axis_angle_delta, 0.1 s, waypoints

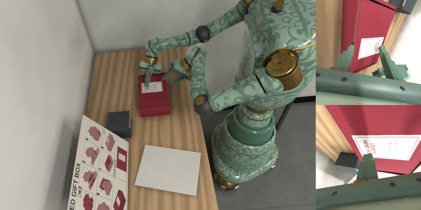R 613 -24 104, 24 52 -82, -93 -12 -35, 0. L 487 -8 146, 68 8 -72, 72 8 69, 60. Base. Camera 414 914 1099, 10 -62 -78, -99 -6 -8

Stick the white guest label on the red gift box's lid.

right position: -2.5 -0.2 -1.0; rotation: 0.59 0.54 0.60 0.6
left position: -2.4 6.9 2.0; rotation: 0.15 -0.96 0.23 1.7; gripper: 8.0
base: 0.0 0.0 0.0
